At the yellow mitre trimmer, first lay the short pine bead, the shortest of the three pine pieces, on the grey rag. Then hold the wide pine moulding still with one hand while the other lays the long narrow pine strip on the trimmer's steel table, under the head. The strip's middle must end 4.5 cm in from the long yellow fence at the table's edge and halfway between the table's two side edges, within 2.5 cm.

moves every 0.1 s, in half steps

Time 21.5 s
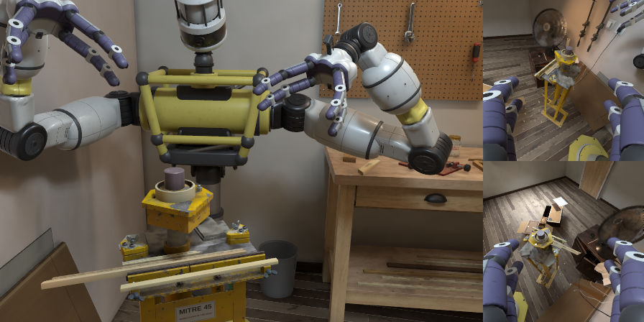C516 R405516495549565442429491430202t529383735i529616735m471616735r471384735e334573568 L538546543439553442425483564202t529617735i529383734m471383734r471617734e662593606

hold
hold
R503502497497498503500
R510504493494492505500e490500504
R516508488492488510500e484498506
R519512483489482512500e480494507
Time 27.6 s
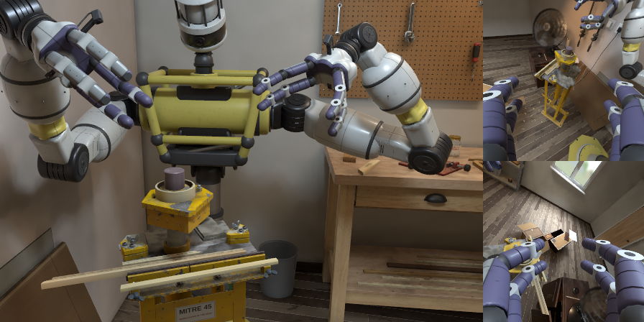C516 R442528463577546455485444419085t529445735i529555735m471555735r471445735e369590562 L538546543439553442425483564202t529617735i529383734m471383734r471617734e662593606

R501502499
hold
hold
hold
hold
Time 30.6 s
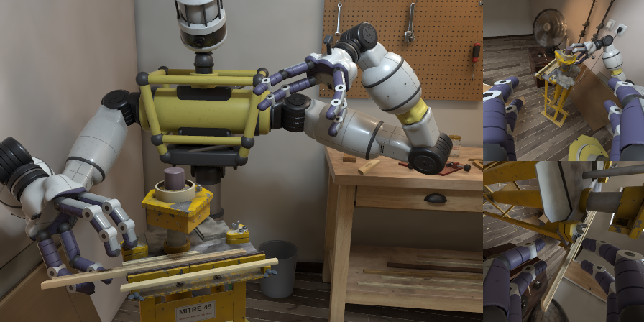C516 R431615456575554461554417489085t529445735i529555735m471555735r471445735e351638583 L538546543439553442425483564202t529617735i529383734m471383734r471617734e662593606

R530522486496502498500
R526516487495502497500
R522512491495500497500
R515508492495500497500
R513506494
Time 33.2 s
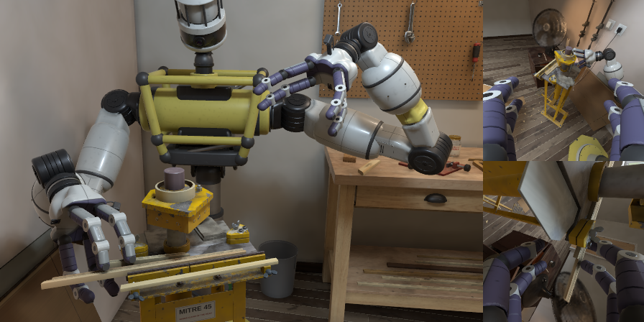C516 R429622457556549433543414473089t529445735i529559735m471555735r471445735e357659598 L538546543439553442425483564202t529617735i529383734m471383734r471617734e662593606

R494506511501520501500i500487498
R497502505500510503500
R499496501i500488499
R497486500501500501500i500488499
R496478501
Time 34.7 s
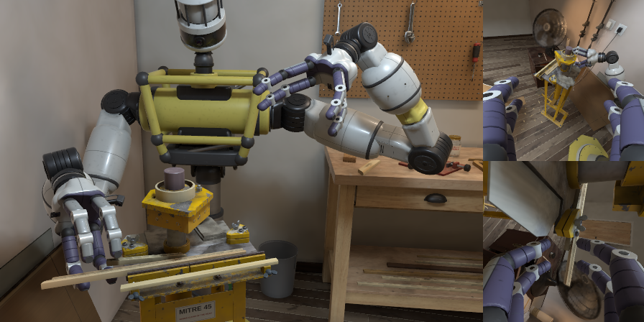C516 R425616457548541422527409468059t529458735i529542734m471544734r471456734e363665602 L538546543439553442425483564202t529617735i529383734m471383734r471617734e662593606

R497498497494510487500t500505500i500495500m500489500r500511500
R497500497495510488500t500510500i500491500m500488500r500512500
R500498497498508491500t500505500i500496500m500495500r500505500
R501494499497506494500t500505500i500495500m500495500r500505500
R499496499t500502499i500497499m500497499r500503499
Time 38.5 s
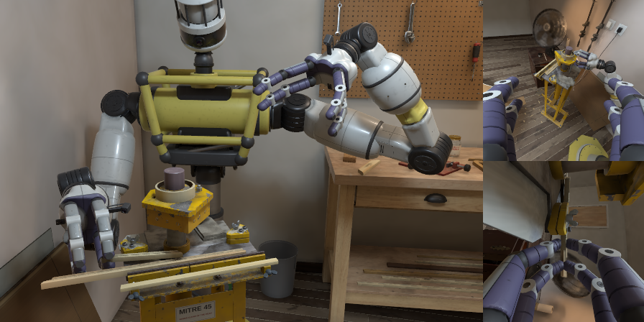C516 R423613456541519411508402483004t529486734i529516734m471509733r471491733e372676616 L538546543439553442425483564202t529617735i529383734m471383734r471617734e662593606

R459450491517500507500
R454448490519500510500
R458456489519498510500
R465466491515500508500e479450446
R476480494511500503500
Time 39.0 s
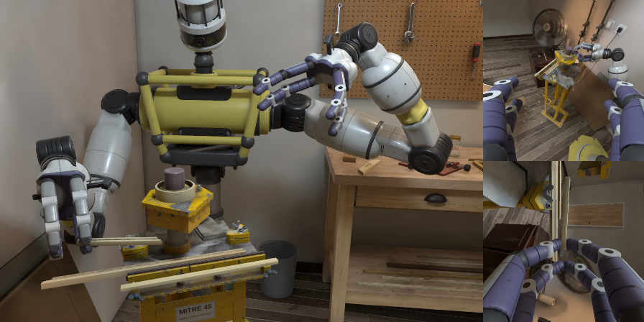C516 R412602454539535415515406469004t529486734i529516734m471509733r471491733e364663600 L538546543439553442425483564202t529617735i529383734m471383734r471617734e662593606

R490490498
R497496500501500501500
hold
hold
R498500507500502500500
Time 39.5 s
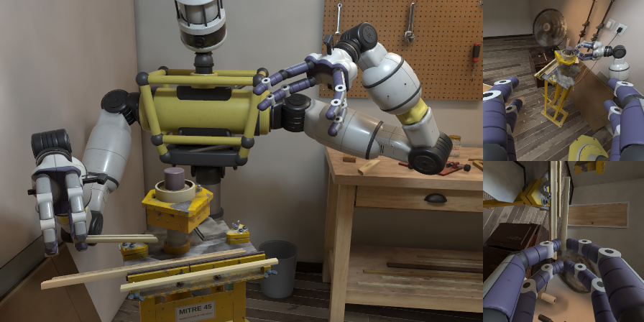C516 R410600454539537416516407466004t529486734i529516734m471509733r471491733e363661598 L538546543439553442425483564202t529617735i529383734m471383734r471617734e662593606

R493498519499504499500
R488494538496506498500
R482490554496508498500
R479488573493510498500
R481488587493512498500
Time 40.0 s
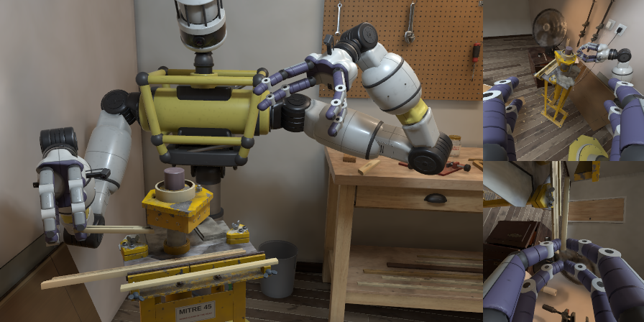C516 R407598465534533412512406469004t529486734i529516734m471509733r471491733e363667605 L538546543439553442425483564202t529617735i529383734m471383734r471617734e662593606

R489494593496510498500e510542550
R502498595499506499500e513538545
R521506592e513532542
R539510586503498500500e514524533
R557512572507494502500e523512514
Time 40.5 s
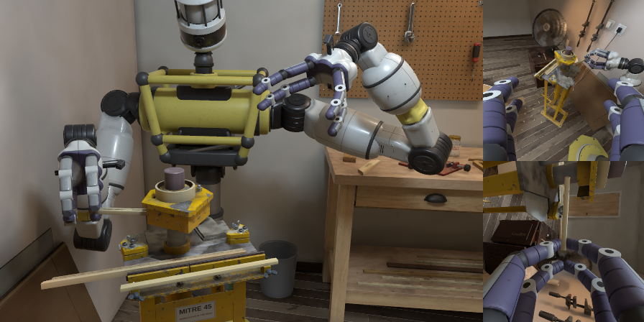C516 R409598489530530410510405471004t529486734i529516734m471509733r471491733e366677617 L538546543439553442425483564202t529617735i529383734m471383734r471617734e662593606

R573512563513492502500
R585508544517494504500
R595504531520496504500
R602500518522498504500
R606498510527498506500
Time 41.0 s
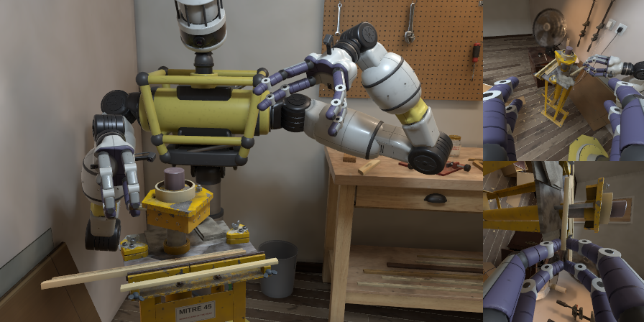C516 R428601500532540414513409462004t529486734i529516734m471509733r471491733e378674611 L538546543439553442425483564202t529617735i529383734m471383734r471617734e662593606

R602498503525498507500
R591500496524498508500
R577506490521498508500e562448452
R565510485516498509500e551456464
R545516484512498508500
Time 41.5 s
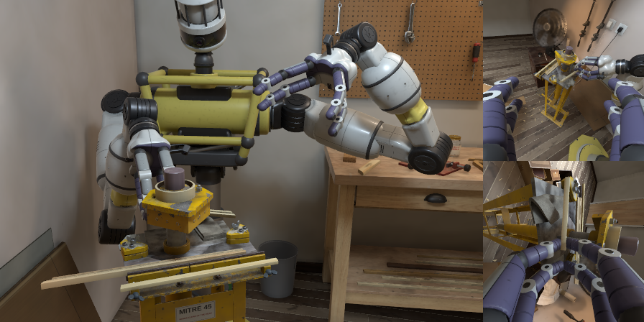C516 R453603499528560425519420443004t529486734i529516734m471509733r471491733e394660597 L538546543439554442425483563202t529617735i529383734m471383734r471617734e662593606

R528518486508498506500
R515520489505496503500
R509518495
R503514497500498500500
R500510500500500500500
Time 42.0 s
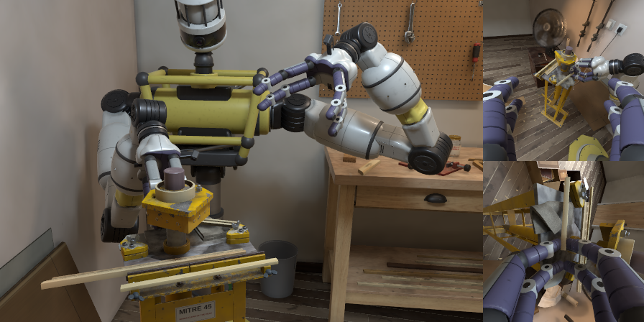C516 R457607497527564428523423440004t529486734i529516734m471509733r471491733e396658596 L538546543439553442425483564202t529617735i529383734m471383734r471617734e662593606

hold
hold
hold
R500498500t500514494i500478491m500481491r500519491 L499504496t500488500i500512500m500512500r500488500
R500496500t501500500i500499500m500499500r500501500 L501508489500502497500
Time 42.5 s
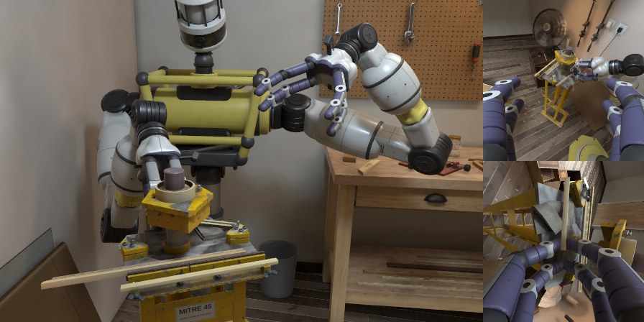C516 R457608497527564428523423440005t529486734i529516735m471510733r471490733e396658596 L538547542439553442425483564192t529609735i529391735m471391735r471609735e662593606

R500496500t500498500i500502500m500502500r500498500 L501514480499504496500t500490500i500511500m500511500r500489500
R499496501t500496500i500504500m500504500r500496500 L501520472497506494500t500494500i500511500m500511500r500489500
R497498505t500492500i500507500m500510500r500491500 L499530463499506493500t500495500i500511500m500511500r500489500
R494496508t500492500i500507499m500510500r500490500 L498536453499508490500t500494500i500511500m500511500r500489500
R487498512t500496500i500503500m500508501r500492501 L500540446498508489500t500493500i500511500m500511500r500489500
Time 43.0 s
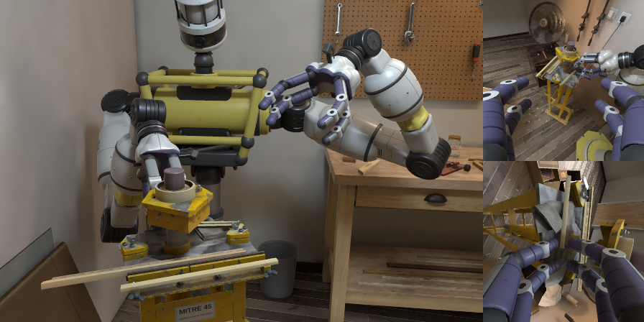C516 R456607498526564428523423440023t530476734i529524734m471520734r471480734e396658596 L537553533439557445429489569164t529597735i529408735m471408735r471592735e660596604

R481496515499500499500 L502544442498510489500t500492500i500511500m500511500r500489500
R468494512495500497500i500499500 L502546439498510489500t500492500i500511500m500511500r500489500
R457490506489500497500i500499500m500501500 L500548438498510489500t500492500i500511500m500511500r500489500
R444490494486500494500r500499500 L500548438496508490500t500491500i500511500m500511500r500489500
R434488481485500492500 L500548438496508490500t500491500i500512500m500512500r500488500
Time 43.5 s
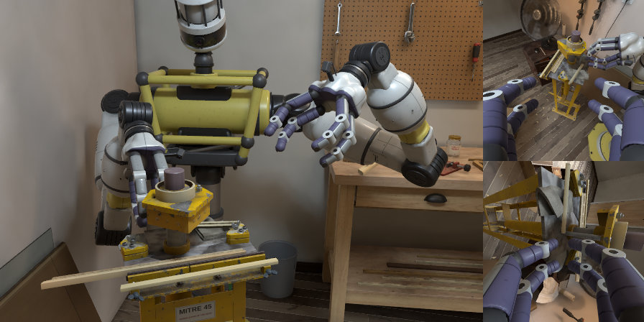C516 R447605500528558424521419445022t530476734i529524735m471523734r471477734e390663600 L538565519439562451435496576135t529585735i529424735m471424735r471576735e656602600

R430488464489502494500 L500546441496508490500t500491500i500512500m500512500r500488500
R425488449496504498500t500494500i500506500m500507500r500493500 L500548438496510490500t500490500i500512500m500512500r500488500
R427488437504508502500t500489500i500511500m500511500r500489500 L502548439496508490500t500490500i500512500m500512500r500488500
R434490430512510505500 L503548441498508491500t500490500i500512500m500512500r500488500
R440492422518510508500 L502548439498508491500t500489500i500512500m500512500r500488500e477522480
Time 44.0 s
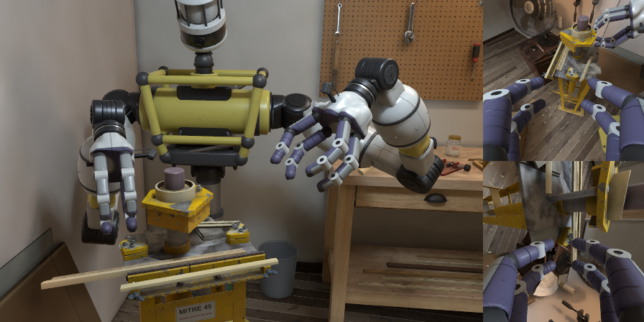C516 R429602486526558423517418445041t530467734i529532735m471532734r471468734e380659595 L538577504439566456443503582100t529569735i529443735m471443735r471557735e651607596

R451494418521508508500m500502500 L502548439496510493500t500489500i500512500m500512500r500488500
R461494412521506508500 L502548442497510494500t500488500i500512500m500512500r500488500
R471492405519502507500 L502548442497510494500t500488500i500513500m500513500r500487500
R483496403519500507500 L500548441496508496500t500488500i500513500m500513500r500487500
R491498403518498508500 L500548441495508494500t500487500i500513500m500513500r500487500
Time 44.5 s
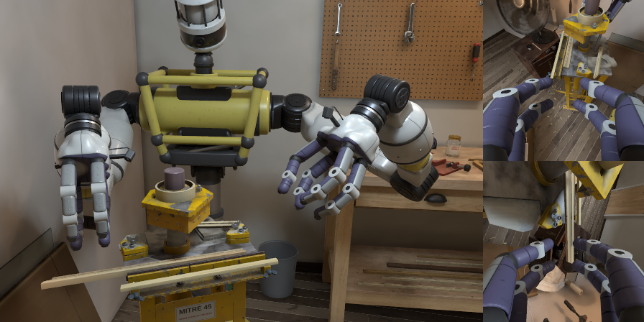C516 R419601461520576438522434428044t530465734i529534735m471534734r471466734e378637578 L538591487438568462454507589058t529547735i529464735m471464735r471536735e644611590

R499504409517496507500 L503550441496510496500t500487500i500513500m500513500r500487500
R503510419517496507500 L503550441496510496500t500487500i500511500m500511500r500488500
R505514439514498506500 L500548446496508496500t500487500i500506500m500506500r500494500
R507514456511500506500 L497544449495508497500t500487500i500504500m500504500r500496500
R506512473507502505500 L495544456494506500500t500496499i500507498m500507498r500494498
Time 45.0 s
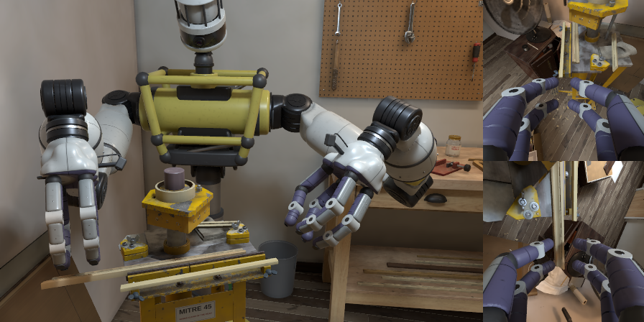C516 R419605445517586452527449418044t530465734i529534735m471534734r471466734e380614568 L538604473436569468465511593023t529526735i529477735m471477735r471523735e637614585

R505510485503502503500 L492544461496504501500t500490495i500518493m500518493r500482493
R503508495 L490538471496502501500t500497500i500499500m500499500r500501500
L487530479497502503500
L486526488497500503500e490524504
L489522494497498503500m500497501
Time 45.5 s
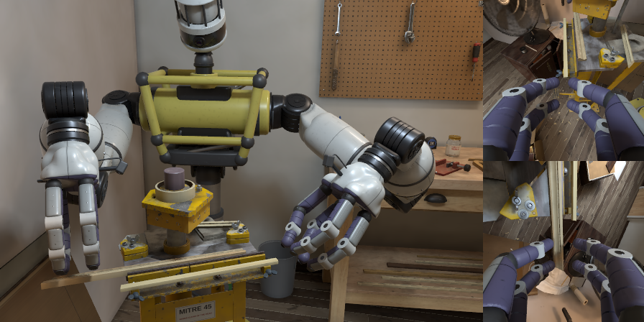C516 R420606444516587452527450418044t530465734i529534735m471534734r471466734e381612567 L535613467433567469468512594019t529523735i529478734m471478734r471522734e633619583

L492514497497498503500
L496506498
L497504500
R500500500
hold
hold
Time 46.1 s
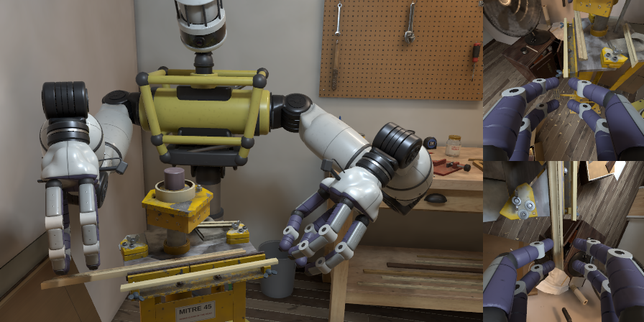C516 R420606444516586452527450418044t530465734i529534735m471534734r471466734e381612567 L534614466433566467467512594019t529523735i529478734m471478734r471522734e633621584

R501506499501500501500 L499502499498500504500
R501512499504500502500 L496506498497502508500
R501520499507498502500 L495514497495502515500
R501522499508498503500 L490520495493502519500
R501524501508500503500 L488522495492502524500
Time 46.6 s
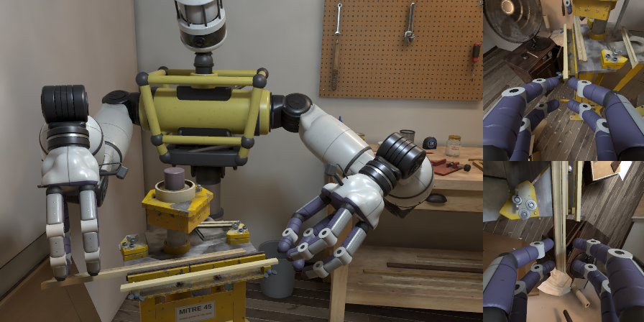C516 R420610444515589456529454416044t530465734i529534735m471534734r471466734e382611567 L532616466427559466467512594019t529523735i529478734m471478734r471522734e633627588

R503520500 L488522495492504526500
R500516500503500500500 L489522497492504526500
R500512500t500504500i500495500m500495500r500505500 L488524495492502524500
L488520492493500519500
Rt500504500i500495500r500505500 L486514494496500514500
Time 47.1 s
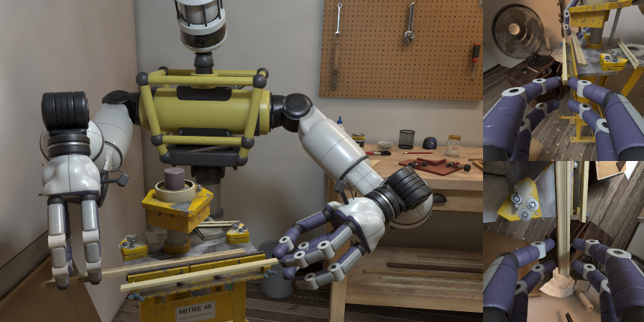C516 R420613444514590459529456415039t530468734i529532735m471532734r471468734e382611567 L529620465416542465467512594019t529523735i529478734m471478734r471522734e630640595

Rt500504500i500495500m500495500r500505500 L485508495498500507500
Rt500504500i500495500r500505500 L485504495
Rt500504500i500495500m500495500r500505500 L486504496
Rt500504500i500495500m500495500r500501500 L492502497
Rt500499500i500498499m500499499r500501499
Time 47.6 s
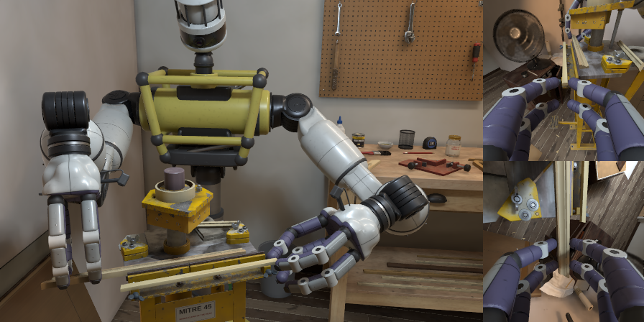C516 R420613444514590459529456415027t530474734i529526735m471526735r471474735e382611567 L525622463414537465467512594020t529523735i529478734m471478734r471522734e627642595

Rt500502499i500495498m500495498r500506498
Rt500505498i500491497m500492497r500511497
Rt500507497i500489496m500490496r500513496
Rt500507498m500490497 L499500501
Rr500511496
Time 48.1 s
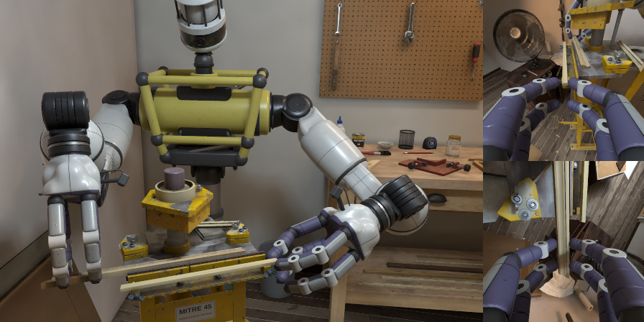C516 R420613444514590459529456415025t530474734i529524734m471525734r471475734e382611567 L525622463414537465467512594020t529523735i529478734m471478734r471522734e627642595

hold
hold
Lt500494500i500505500m500505500r500495500
hold
L500502500t500494500i500505500m500505500r500495500
Lt500499500i500501500m500505500r500495500
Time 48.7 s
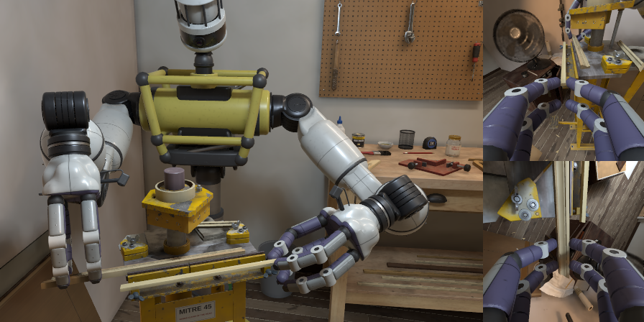C516 R420613444514590459529456415025t530474734i529524734m471525734r471475734e382611567 L525622463414537465467512594011t529517735i529481735m471483734r471517735e628642595

Lm500505500r500495500
Lm500505500r500495500
Lm500505500r500495500
Lt500494498i500508498m500506498r500494498
Lt500484493i500522490m500519490r500481490
Lt500478490i500531486m500527485r500472485
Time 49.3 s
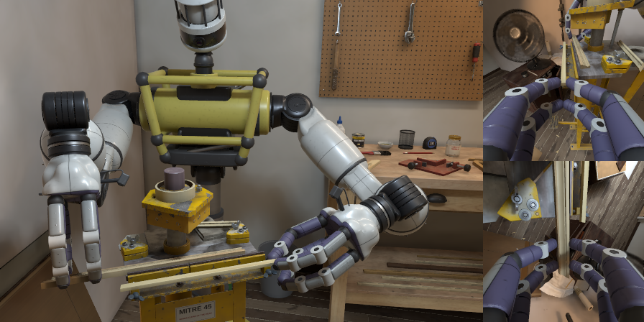C516 R420613444514590459529456415025t530474734i529524734m471525734r471475734e382611567 L525622463414537465467512594008t530516735i529482735m471490734r471510734e627642595

Li500530485m500527486
Lt500479490i500531485m500527486r500472486
Lt500478490i500532485m500528485r500472485
Lm500529485r500471485
Lt500477489i500533484r500470484
Li500534483m500530484
L500498500499500501500i500535483m500531483r500469483
L500496500t500476489m500532483r500468483
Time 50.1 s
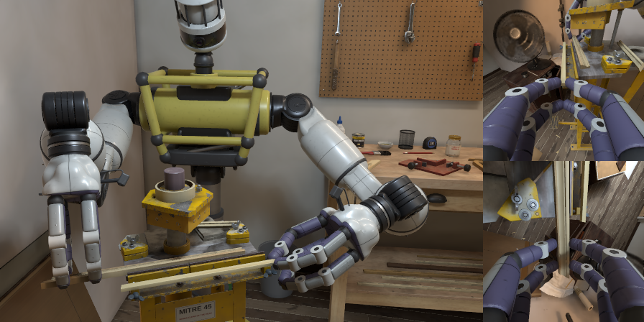C516 R420613444514590459529456415025t530474734i529524734m471525734r471475734e382611567 L525622463414537465467512594007t530515734i529483734m471491733r471510733e627642595

L501490501498502504500t500475488i500536482m500532482r500468482
L500482503497502505500i500537481m500533482r500467482
L498480507497502505500t500475487m500534481r500466481
L494478514498500504500t500474487i500538480
L492478515498500504500i500539480m500535480r500465480
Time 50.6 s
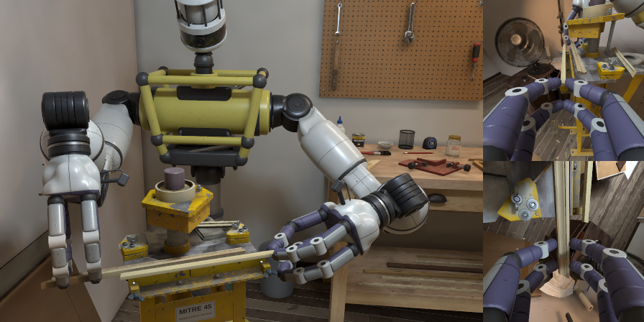C516 R420613444514590459529456415025t530474734i529524734m471525734r471475734e382611567 L524618465412533465467513594006t530515734i529483734m471491733r471510733e627643595

L494482514t500473487i500540479m500536480r500464480
L497490508
hold
hold
hold
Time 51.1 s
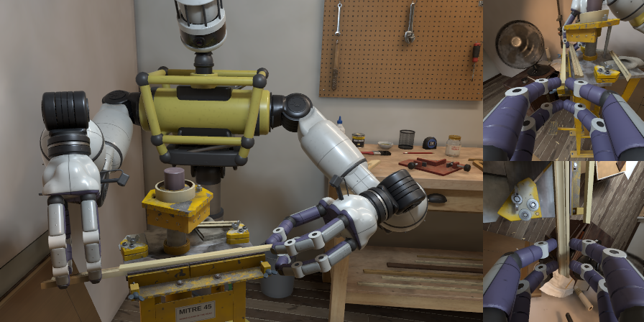C516 R420613444514590459529456415025t530474734i529524734m471525734r471475734e382611567 L523615467412532465467513594006t530515734i529483734m471491733r471510733e628643596

L498500507
L495500515e500508508
L489498529e506510516
L484498542501500499500e512510522
L482500551
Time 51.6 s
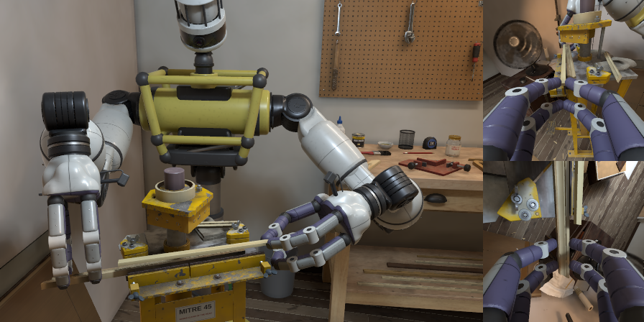C516 R420613444514590459529456415025t530474734i529524734m471525734r471475734e382611567 L521615474412533465467512594006t530515734i529483734m471491733r471510733e630645599

L482502551500500497500
L485508543
L487512536
L492518521
L495520510
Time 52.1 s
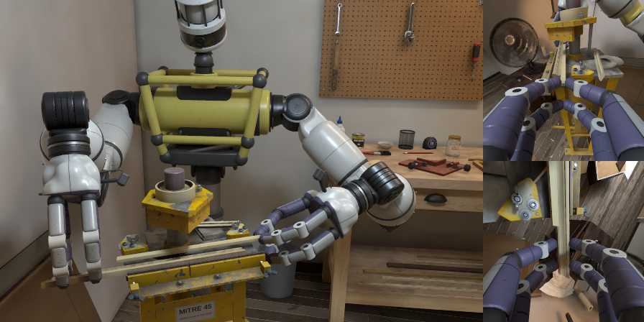C516 R420613444514590459529456415025t530474734i529524734m471525734r471475734e382611567 L517617483413534464466513593006t530515734i529483734m471491733r471510733e634647606

L500520503
L501518501
L500512500
L499506499501500499500
hold
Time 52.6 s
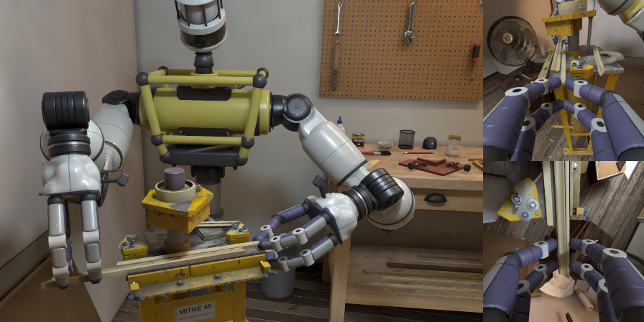C516 R420613444514590459529456415025t530474734i529524734m471525734r471475734e382611567 L517621483413534465467513594006t530515734i529483734m471491733r471510733e633649608

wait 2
Lt500486494i500521491m500519491r500481491
Lt500501500i500501500m500501500r500499500
Lt500502500i500498500m500498500r500502500
Lt500503500i500496500m500496500r500504500
Lt500508500i500491500m500489500r500511500
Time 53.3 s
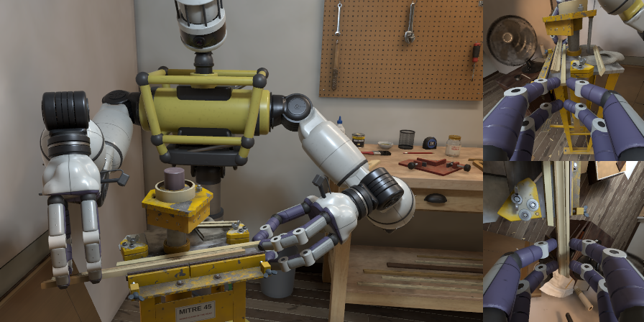C516 R420613444514590459529456415025t530474734i529524734m471525734r471475734e382611567 L517621483413534465467513594012t530518735i529480735m471488733r471513734e633648607

Lt500509500i500491500m500489501r500511501
Lt500505500i500497500m500491501r500509501
Li500501500
Lt500499500m500498500
Lr500501500
L501500501t500501500i500499500m500498500r500502500
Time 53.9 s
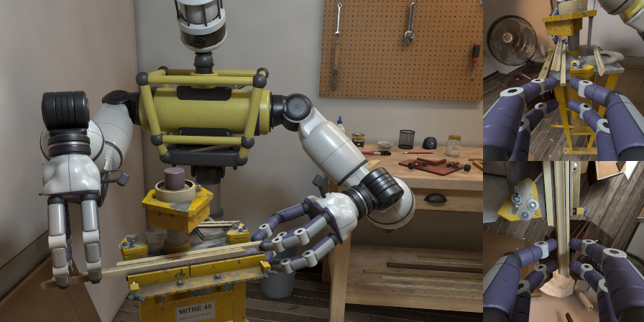C516 R420613444514590459529456415025t530474734i529524734m471525734r471475734e382611567 L517621483413534465467513594025t530525735i529475735m471476734r471524735e633648607

L505498503t500501500i500499500
Rt500503499i500495499m500495499r500505499 L512496505
Rt500499500i500499500m500499500r500501500 L519494507
R500498500t500498500i500502500m500502500r500498500 L529488509500500497500
R500492500499500501500t500496500i500504500m500504500r500496500 L538478512502500493500
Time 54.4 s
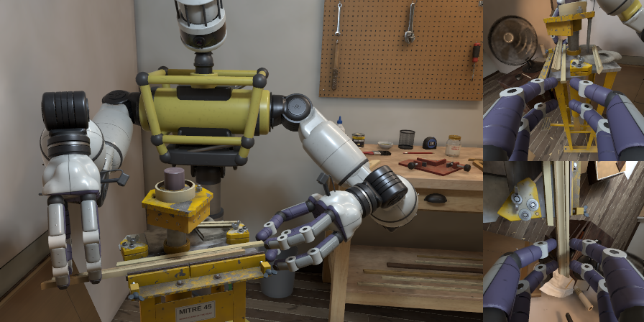C516 R420613444514590459529456415028t530473734i529526735m471526735r471474735e382611567 L521620484413535464467513593027t530526735i529474735m471475734r471526735e636647609

R499482501t500492500i500510500m500509500r500491500 L540466515505500488500
R500472503497500500500 L543458518508498482500
R498462504493500498500t500496500i500505500m500505500 L547450517508498479500
R497452508489500497500 L547446517508498476500
R497442511486500494500 L543448515508498476500
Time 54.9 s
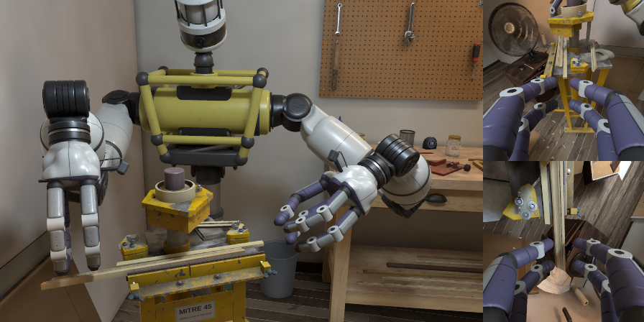C516 R420605444515587454529452417044t530465734i529535735m471535735r471465735e381611567 L533610488420549465467513593027t530526735i529474735m471474734r471526735e646632606

R495432512483500493500 L536452513510498478500
R495432515482500495500 L526466511507500483500
R496438514482500495500 L518478505505500490500
R497456511486500494500 L508490503503502495500
R497470505490500495500 L503496500
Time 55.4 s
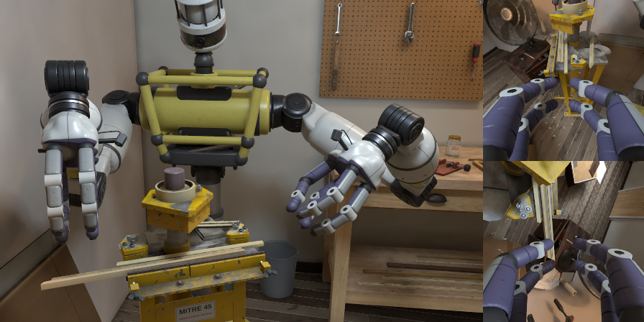C516 R419588448519578441525438426044t530465734i529535735m471535735r471465735e379614568 L540602491428561467467512594027t530526735i529474735m471474734r471526735e649621601

R497484503
R500492500
hold
R501502499500500500500
hold
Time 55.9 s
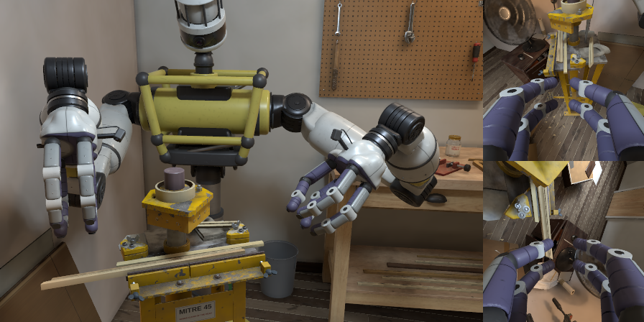C516 R419586448520577439525436427044t530465734i529535735m471535735r471465735e379614568 L540602491428561467468512594027t530526735i529474735m471474734r471526735e649620601

hold
hold
hold
hold
hold
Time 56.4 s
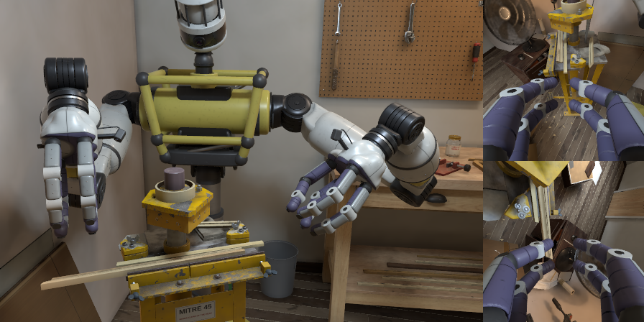C516 R419586448520577439525436427044t530465734i529535735m471535735r471465735e379614568 L540602491428561467468512594027t530526735i529474735m471474734r471526735e649620601

hold
hold
hold
hold
hold
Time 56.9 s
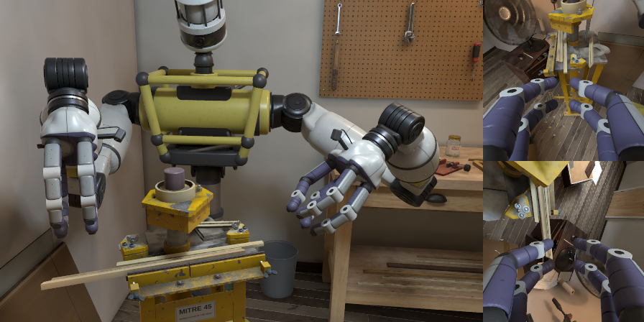C516 R419586448520577439525436427044t530465734i529535735m471535735r471465735e379614568 L540602491428561467468512594027t530526735i529474735m471474734r471526735e649620601

done
